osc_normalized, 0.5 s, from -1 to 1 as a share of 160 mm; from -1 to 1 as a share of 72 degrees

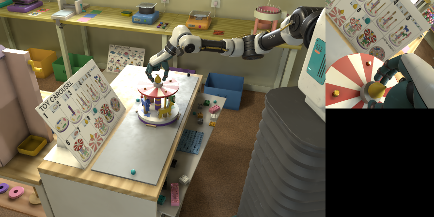R 468 -478 1006, -1 -1 -100, 100 -9 -1, 35, tips 15 22 124, 24 72 125, 6 72 126, -10 40 66, -21 39 60. Base. Camera 601 655 1652, -11 -81 -58, -99 13 0

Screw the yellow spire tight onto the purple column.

[0.000, 0.004, -0.003, -0.003, 0.000, 0.612, 0.27, 0.000, 0.000, 0.000, 0.000, 0.000, 0.000, 0.000, 0.000, 0.000, 0.000, 0.000, 0.000, 0.000, 0.000, 0.000, 0.000, 0.000, 0.000]
